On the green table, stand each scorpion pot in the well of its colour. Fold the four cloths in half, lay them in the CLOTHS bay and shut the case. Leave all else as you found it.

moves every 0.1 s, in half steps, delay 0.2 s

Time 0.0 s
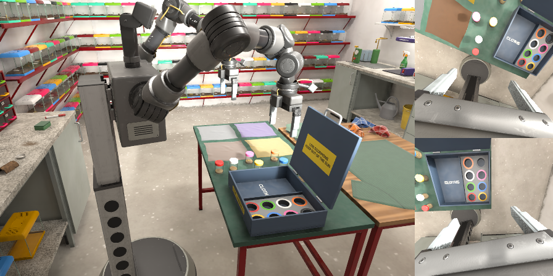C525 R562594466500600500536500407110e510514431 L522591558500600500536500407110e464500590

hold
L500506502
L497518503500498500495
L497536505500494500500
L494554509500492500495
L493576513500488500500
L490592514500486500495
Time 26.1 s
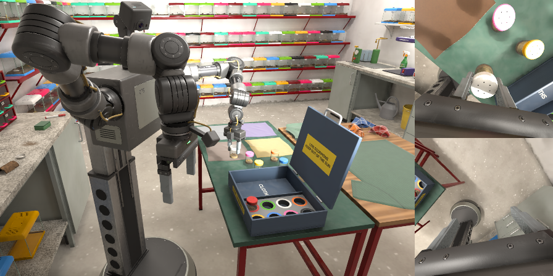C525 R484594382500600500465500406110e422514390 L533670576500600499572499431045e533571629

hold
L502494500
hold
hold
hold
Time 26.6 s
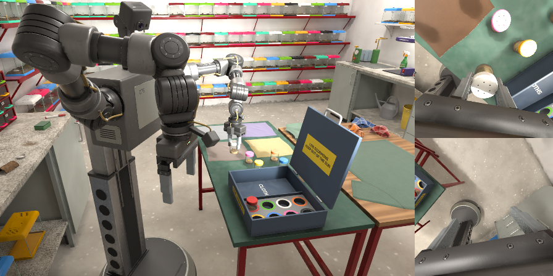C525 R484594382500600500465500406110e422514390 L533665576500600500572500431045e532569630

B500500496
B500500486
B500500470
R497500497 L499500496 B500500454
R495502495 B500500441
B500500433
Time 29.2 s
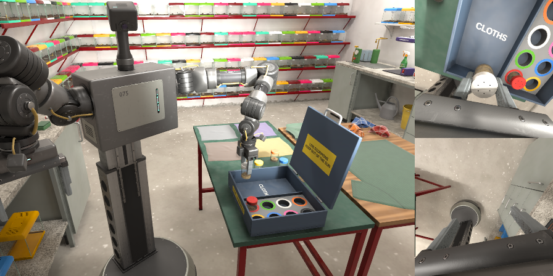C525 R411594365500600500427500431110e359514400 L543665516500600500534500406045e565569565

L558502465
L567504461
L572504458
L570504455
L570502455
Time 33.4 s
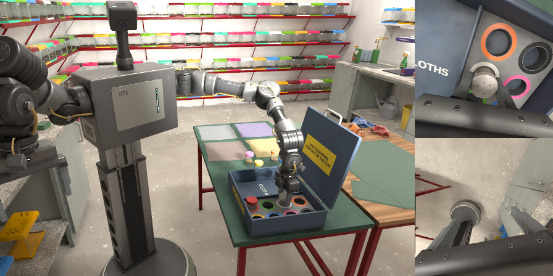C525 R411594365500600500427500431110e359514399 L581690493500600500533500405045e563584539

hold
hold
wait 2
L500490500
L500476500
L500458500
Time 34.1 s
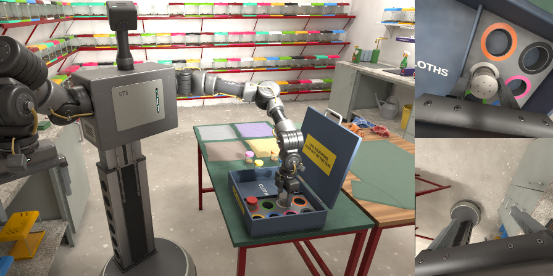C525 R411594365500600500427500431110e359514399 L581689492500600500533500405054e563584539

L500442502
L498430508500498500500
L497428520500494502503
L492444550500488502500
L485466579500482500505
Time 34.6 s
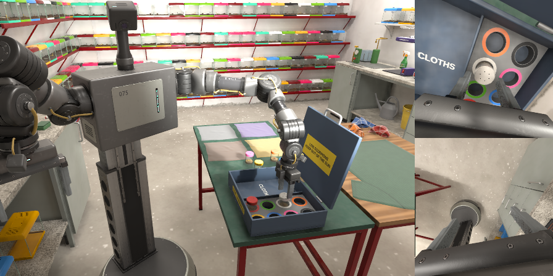C525 R411594365500600500427500431110e359514400 L581675494500600500534500406054e564575545

L482484599500478500500
L481496604502476500503
L481500604501474502500
L479502604500474502500
L479502606500474500500
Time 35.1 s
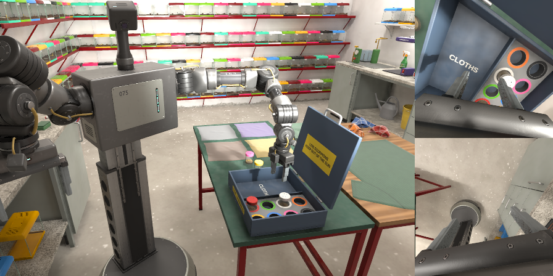C525 R411594365500600500427500431110e359514399 L577671517500600500551500414062e565572569

L479502606500476500504
L480500606502476500500
L480500606501476502503
L481502604500474500500
L479502604500474500500
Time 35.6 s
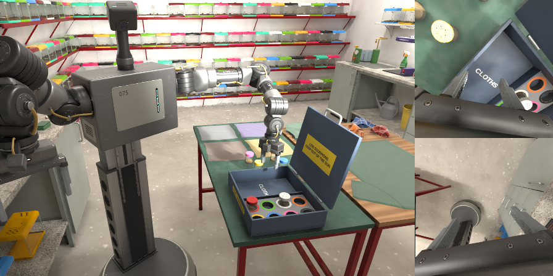C525 R411594365500600500427500431110e359514399 L571671543500600500568500427069e559574596

L479504602500476500500
L482510599500478500503
L486528577502482500500
L489546553502486500500
L496556526
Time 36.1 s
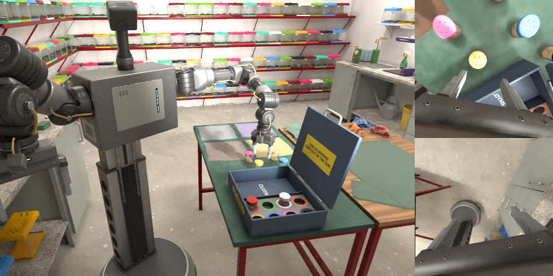C525 R411594365500600500427500431110e359514399 L567673568500600500582500442072e546577617

L498558510
L500556500
L500552500
L500542500
L500532500
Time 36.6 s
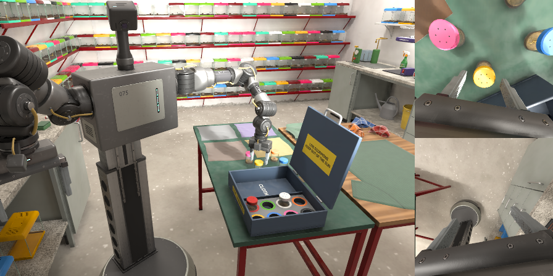C525 R411594365500600500427500431110e359514399 L566687571500600500583500445072e548579614

hold
L500506500
hold
hold
hold
L500498500500500500460
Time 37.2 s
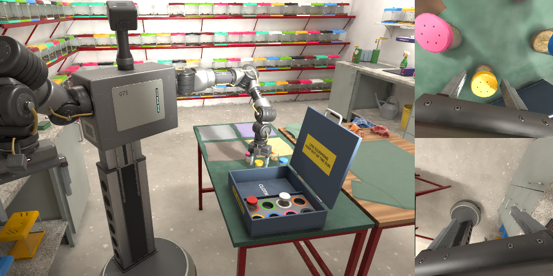C525 R411594365500600500427500431110e359514399 L566692571500600500583500445072e549580612

L500498500500500500460
L500500500500500500460
L500500500500500500460
L498500500500500500460
L500500500500500500490
L500500502500500500490
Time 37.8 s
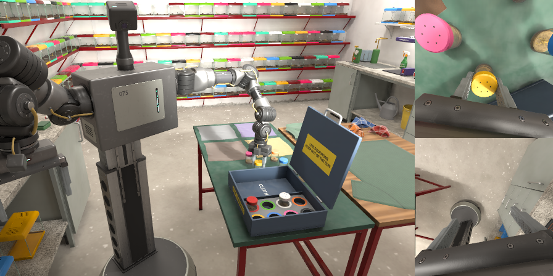C525 R411594365500600500427500431110e359514399 L566692571500600500583500445045e549580613

L500500500500500500490
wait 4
L500490500
L500480500
L500466500
L500454500
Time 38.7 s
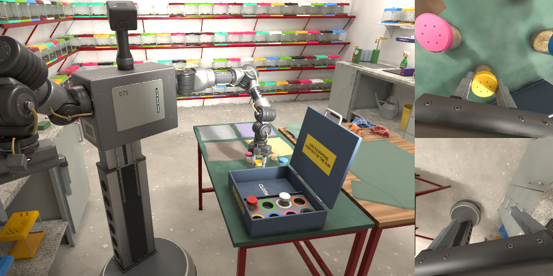C525 R411594365500600500427500431110e359514400 L566691571500600500583500445045e549580614

L500442500
L500436500
L500434500
L499436498
L497436487500502502500
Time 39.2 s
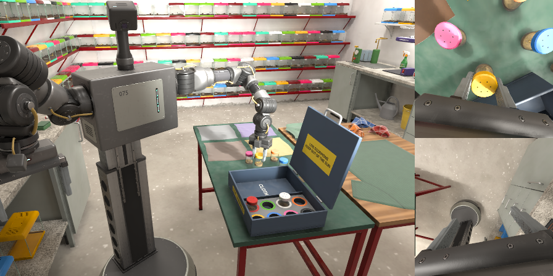C525 R411594365500600500427500431110e359514400 L566678571500600500583500445045e544577620

L496440472500506500500
L492458447500512500500
L488478423502516500500
L485492408502520500500
L484498404500520500500
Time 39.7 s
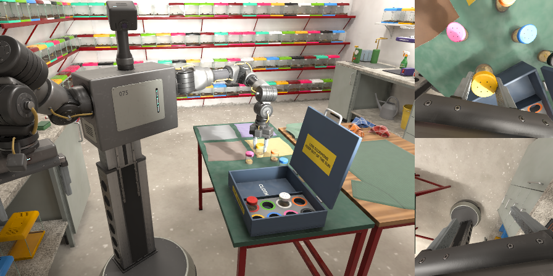C525 R411594365500600500427500431110e359514400 L565664564500600499580500440045e548576615

L484500406500520502500
L483500407500520502500
Re500500502 L483500407498520500500e539490409
L484500406498522500500
L484498406500522500500e531484405
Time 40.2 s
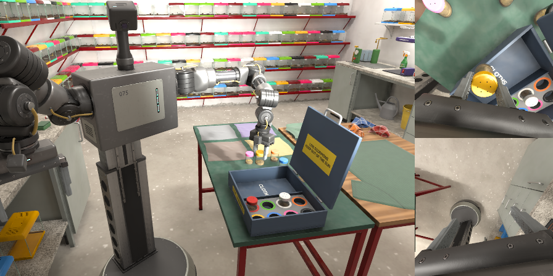C525 R411594365500600500427500431110e359514400 L561664540499600500569501427045e559574594

L484498406500520500500e526480401
L486498406500520500500e519484398
L485498408498520500500e511488402
L485500408498520500500
L484498406498520500500
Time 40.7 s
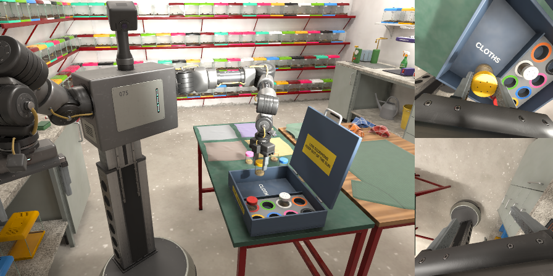C525 R411594365500600500427500431110e359514400 L557664516500600500554501416045e565571569

L484500406500520500500
L484498406500520500500
L484498406500520500500
L483500407500520500500
L484500406498520500500
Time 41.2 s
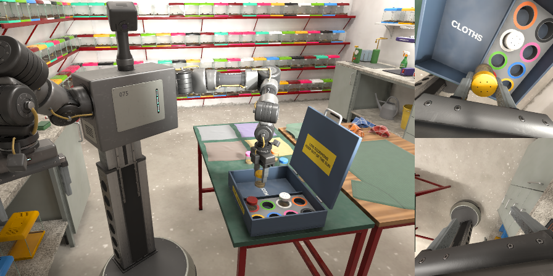C525 R411594365500600500427500431110e359514400 L553663493499600500539500408045e564570545

L485500410498520500500
L487510417498518500500
L488526429500516500500
L492542455500510498500
L495550478
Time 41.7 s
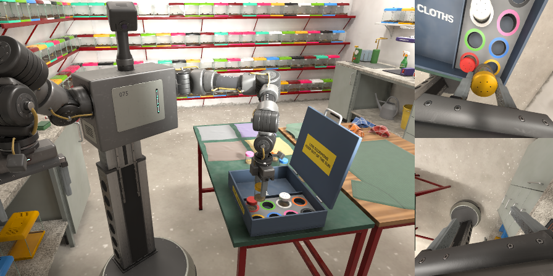C525 R411594365500600500427500431110e359514400 L550665471499600500523500403045e559572524

L499552496498502500500
L500548500
L500538502
L500526500
hold
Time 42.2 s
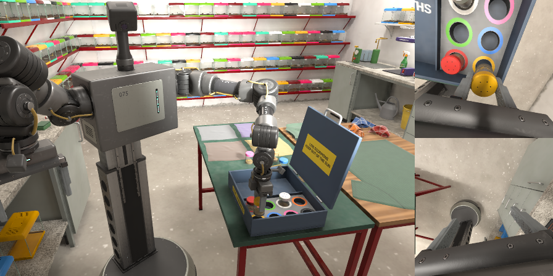C525 R411594365500600500427500431110e359514400 L549677466499600500519500402045e557580520

L500504500
hold
hold
L500502502
L500506502
L500510502
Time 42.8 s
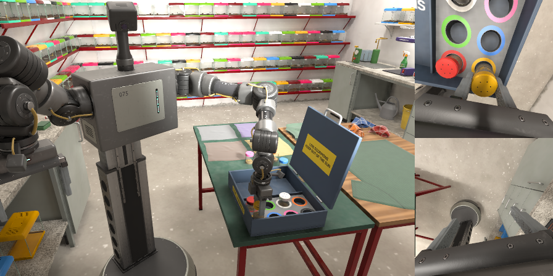C525 R411594365500600500427500431110e359514400 L549679466500600500519500402045e556581519

L500512500500500498500
L500512500
L498512501
L500512502
L500512500
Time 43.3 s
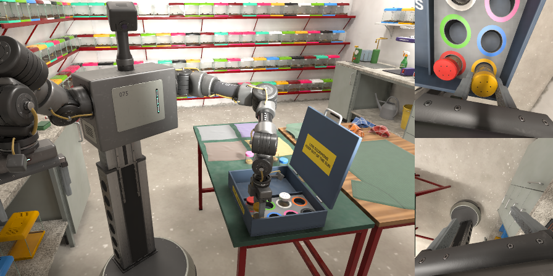C525 R411594365500600500427500431110e359514400 L549682466500600500519500402045e556583519

L500512500
L500512500
L500512500
L500510500
L500512500
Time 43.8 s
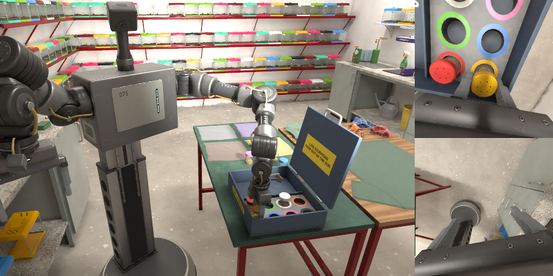C525 R411594365500600500427500431110e359514400 L549685466500600500519500402045e556585518

L500512500
L500512500
L500510500
L500508500
hold
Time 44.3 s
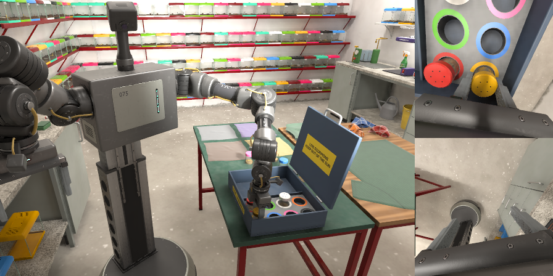C525 R411594365500600500427500431110e359514400 L549688466500600500519500402045e555587518

L500500500
hold
hold
hold
hold
hold
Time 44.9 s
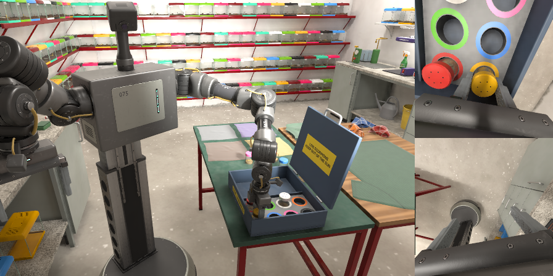C525 R411594365500600500427500431110e359514400 L549689466500600500519500402045e555587518

L500500500500500500510
L500500500500500500509
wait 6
L500488502
L500474502
L500454500
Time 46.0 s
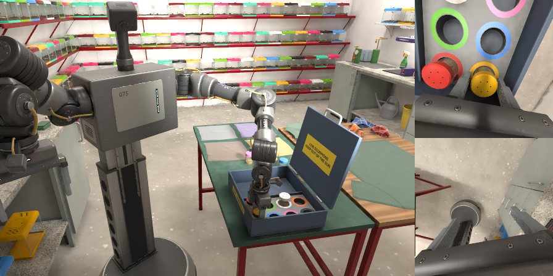C525 R411594365500600500427500431110e359514400 L549689466500600500519500402054e555587518

L500440502
L500428510502496500500
L502428525502494500503
L505444557500488500500
L506470588500482500500
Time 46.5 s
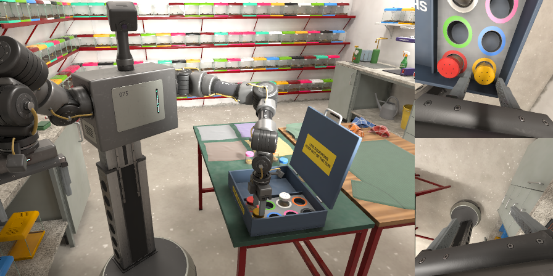C525 R411594365500600500427500431110e359514400 L549675468501600500521500402054e558577522

L507490609500478502500
L509498609500476502500
L506502611502476500500
L506502611502476500504
L506502611502476500500
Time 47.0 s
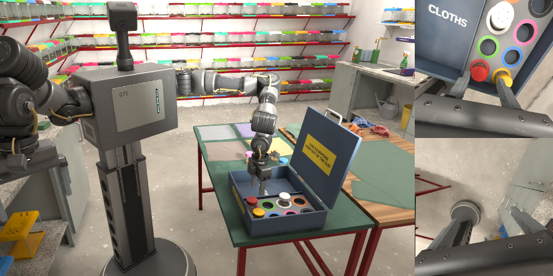C525 R411594365500600500427500431110e359514400 L551669490500600499537499407057e565575546

L506502611500476500500
L506502612500478500500
L508502613500478500503
L508500611501476502500e483494611
L507500609502476500500
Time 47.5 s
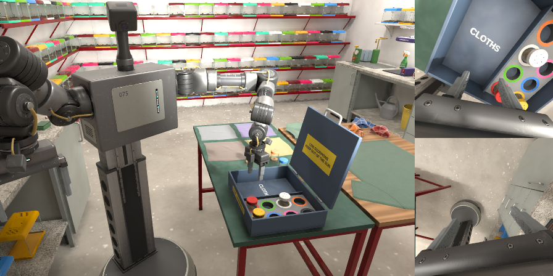C525 R411594365500600500427500431110e359514400 L552670518501600500555499416064e564576575

L507500609500476500500
L506502611500476500503
L508502613500476500500
L506502611502478500500
L506502611502476500500
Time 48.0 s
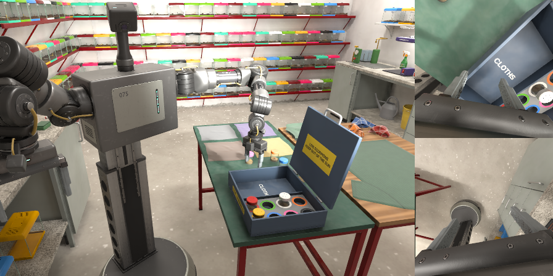C525 R411594365500600500427500431110e359514400 L554670546500600500571500429067e555577604

L508502611500476500503
L508502611500476500500
L506502611500476500500
L507502609500476500500
L507508607502478500500
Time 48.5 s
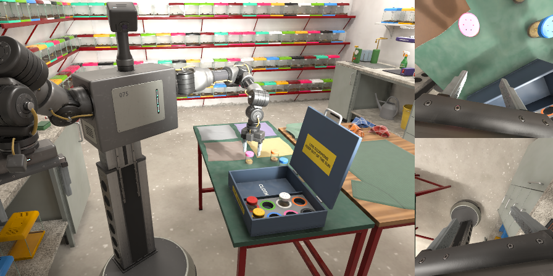C525 R411594365500600500427500431110e359514400 L556671573500600500584500445070e537578628

L506524586502482500500
L503544563502486500503
L502556533
L503558515500498498500
L501556502
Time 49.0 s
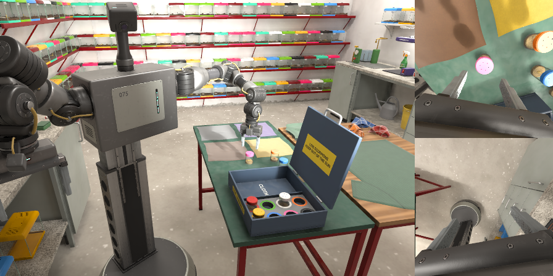C525 R411594365500600500427500431110e359514400 L557677595499600500591501460073e526578637

L500554500
L498544500e528496478
L500532500e523494481
L500516500
hold
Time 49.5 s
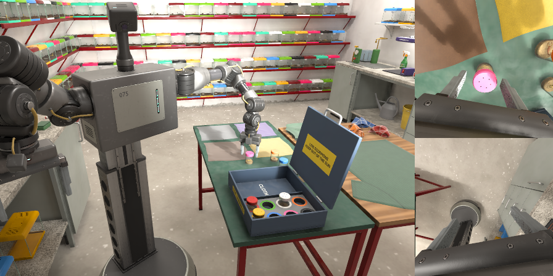C525 R411594365500600500427500431110e359514400 L557690596500600501591500460073e532578632

hold
hold
hold
L500500500500500500460
L500500500500500500460
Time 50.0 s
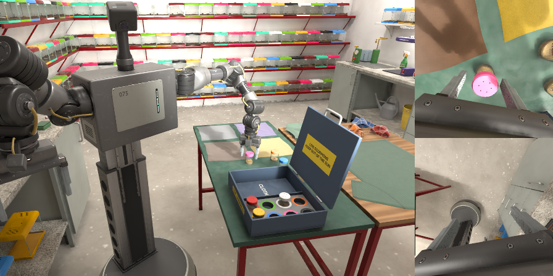C525 R411594365500600500427500431110e359514400 L557691596500600500591500460073e533578632

L500500500500500500460
L500500500500500500460
L498500500500500500460
L500500500500500500490
L500500500500500500490
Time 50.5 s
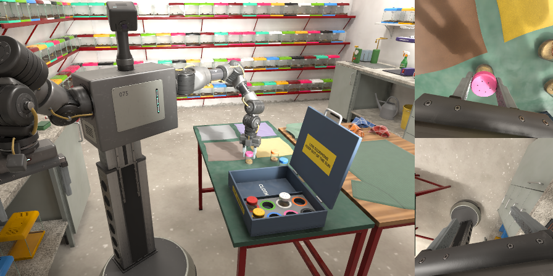C525 R411594365500600500427500431110e359514400 L557691596500600500591500460046e533578632

L500500500500500500490
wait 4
L500492500
L500482500
L500466500
L500454500
L500442500
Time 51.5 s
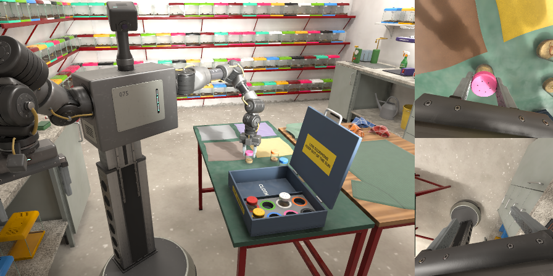C525 R411594365500600500427500431110e359514400 L557688596500600500591500460046e531577633

L500436500
L500432500
L500434498
L503436486500502500500
Re500500500 L507440471500506500500e513484491
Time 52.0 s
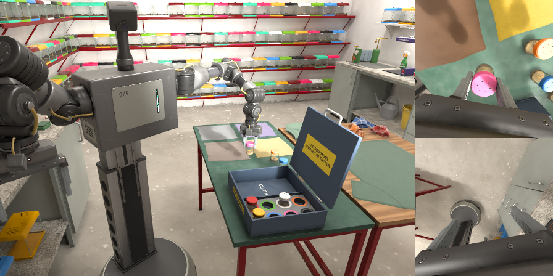C525 R411594365500600500427500431110e359514400 L557672596500600500591500460046e524575638

L513458446502510500500e541480469
L517480422501514502500e563492453
L521496406500518502500e570508441
L523500405500520500500
L523500407500520500500
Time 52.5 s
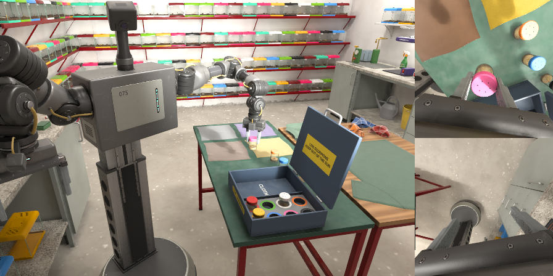C525 R411594365500600500427500431110e359514400 L560663581500600500587500451046e534573631

L521500406500518500500
L521500406498518500500
L521500406500518500500
L521498406500518500500
L521498406500518500500e549510415
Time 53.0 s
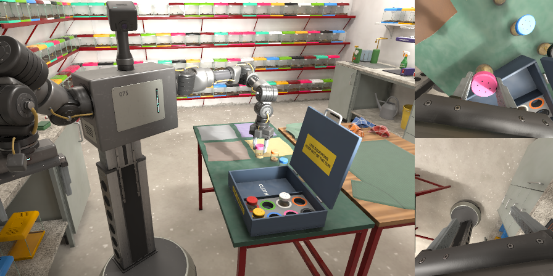C525 R411594365500600500427500431110e359514400 L566663558500600500578500437046e550578613

L521500406498520500500e545494414
L520500408498520500500e542482411
L520498408500518500500e537474408
Re498500500 L520498408500518498500e532468403
L521498406500518498500e526464399
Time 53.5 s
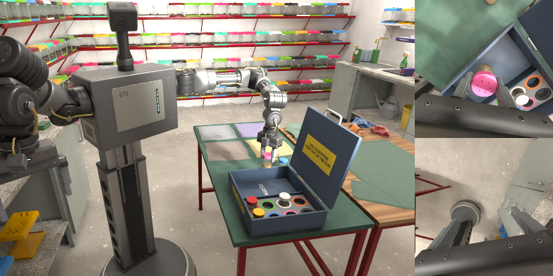C525 R411594365500600500427500431110e359514400 L571663535499600500567501426046e561576591

L521498406498518500500e519472404
L520498408498518500500
L521500406500520500500
L520500408500520500500
L521500406500518500500e498486397
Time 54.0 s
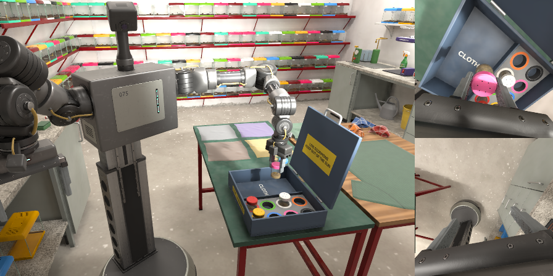C525 R411594365500600500427500431110e359514400 L576663511500600500554500416046e565571566

L521500406498518500500e493480400
L523498407499518498500
L520498408499518498500
L520502408500518498500
L518512416500518500500
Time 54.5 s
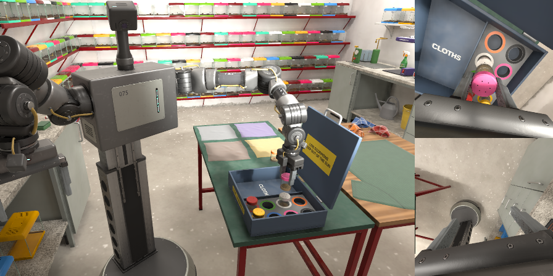C525 R411594365500600500427500431110e359513400 L582663488500600500540500408046e564569540

L515526428500514500500
L511542455500510500500
L505548479
L503552497
L502548500
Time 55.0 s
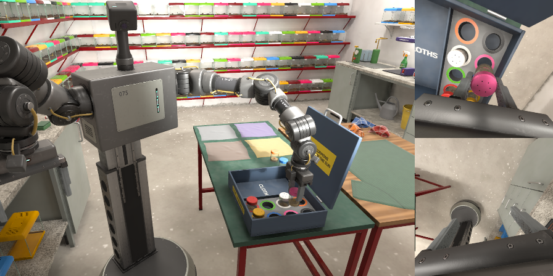C525 R411594364500600500427500431110e359514400 L585671473499600501530501404046e558575521

L500538502
L498526500
L500514500
hold
hold
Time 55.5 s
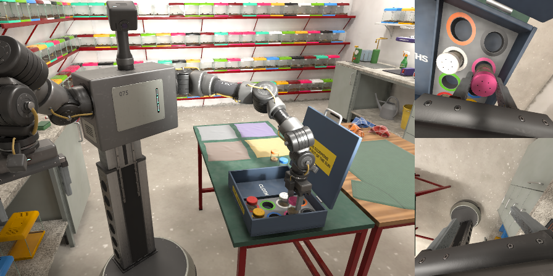C525 R411594365500600500427500431110e359514400 L585679473499600500530500405046e556581520

hold
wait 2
L498504500
L498508500
L498512500499500498500
L498512500
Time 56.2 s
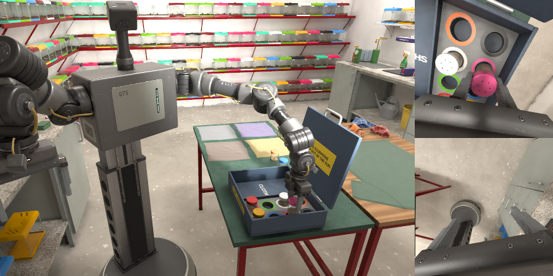C525 R411594365500600500427500431110e359514400 L585680473499600500530500405046e556582519

L498512501
L500512502
L500512500
L500512500
L500512500
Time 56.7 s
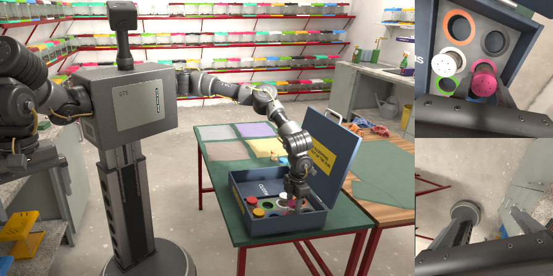C525 R411594365500600500427500431110e359514400 L585683473500600499530499405046e556584520

L500512500
L500512500
L500512500
L500512500
L500512500
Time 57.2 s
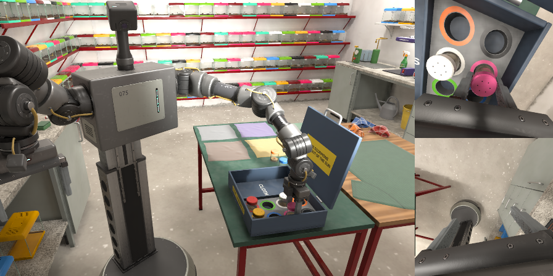C525 R411594365500600500427500431110e359514400 L585686473500600500530499405046e555586519

L500508500
L500504500
hold
hold
L500502500500500500510
